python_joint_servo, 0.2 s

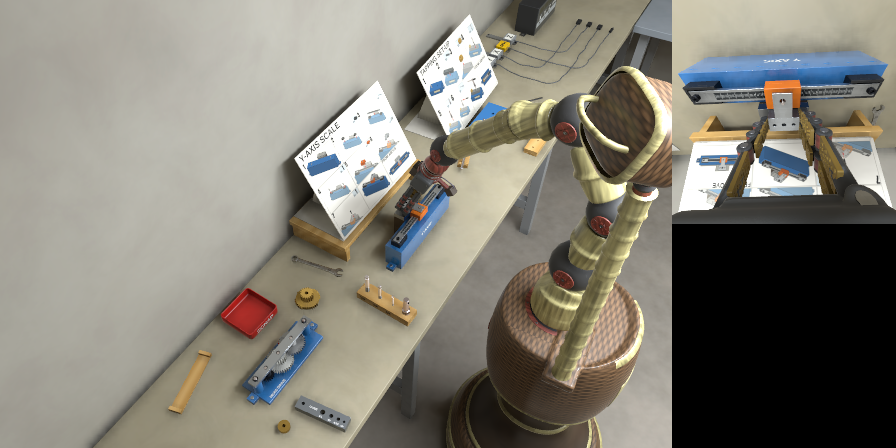R joints 14 -9 34 111 10 22 -18, 542 -108 127, 39 -3 -92, 8 100 0, 47. Torso joints 163. Base. Camera 13 1050 1472, 38 -54 -75, -86 -51 -7
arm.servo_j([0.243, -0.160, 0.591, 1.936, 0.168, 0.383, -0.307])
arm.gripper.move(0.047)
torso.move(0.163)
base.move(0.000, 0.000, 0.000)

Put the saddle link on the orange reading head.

arm.servo_j([0.243, -0.159, 0.591, 1.935, 0.164, 0.384, -0.304])
arm.gripper.move(0.058)
